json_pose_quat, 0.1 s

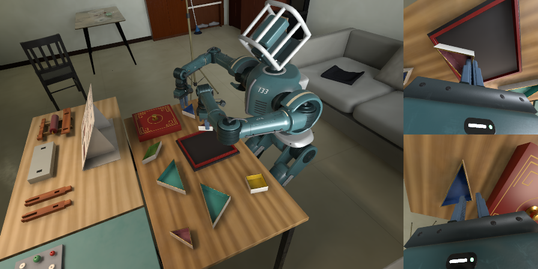R 350 -409 78, 0 0 -100, 86 51 0, 24. L 327 -102 111, -2 0 -100, 55 83 -1, 2. Base. Camera 674 811 858, -25 -73 -63, -92 38 -8
{"right": {"position": [0.350, -0.409, 0.078], "rotation": [0.001, 0.495, 0.869, 0.003], "gripper": 0.024}, "left": {"position": [0.327, -0.102, 0.111], "rotation": [0.009, -0.290, -0.957, 0.002], "gripper": 0.002}, "base": [0.000, 0.000, 0.000]}

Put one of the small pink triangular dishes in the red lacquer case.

{"right": {"rotation": [0.000, 0.495, 0.869, 0.003]}, "left": {"position": [0.329, -0.141, 0.099], "rotation": [0.004, -0.335, -0.942, 0.005], "gripper": 0.000}}
